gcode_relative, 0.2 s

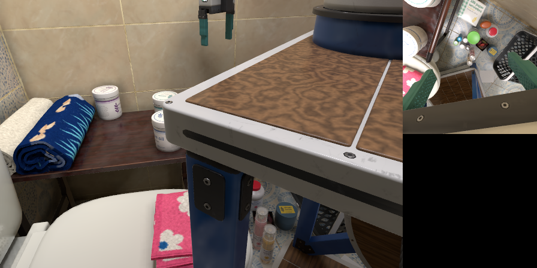R 681 -327 754, 0 0 -100, -7 -100 0, 110. Camera 217 375 902, 52 -69 -50, -80 -59 -3

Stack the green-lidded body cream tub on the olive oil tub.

G91 G1 X-20.3 Y2.1 Z-37.4 A0.0 B0.0 C-4.4 S110.0
